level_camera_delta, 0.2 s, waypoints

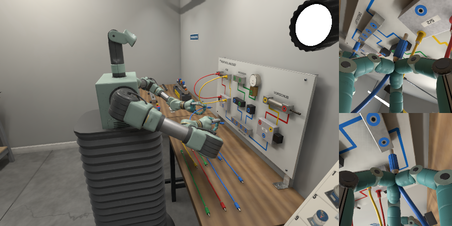R 273 480 1078, 82 15 55, -50 63 59, 1, tips 0 -8 135, 9 4 132, -8 2 130. L 228 437 1239, 85 -7 -52, 48 -31 82, 0, tips 0 7 134, 8 -6 133, -6 -2 133. Base. Camera 610, -1 35 93, 100 4 0

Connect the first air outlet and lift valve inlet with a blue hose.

R523497519507490488518t500522479i473486472m525489476 L540495502501511491523t500478479i473516470m525513471 B500500500
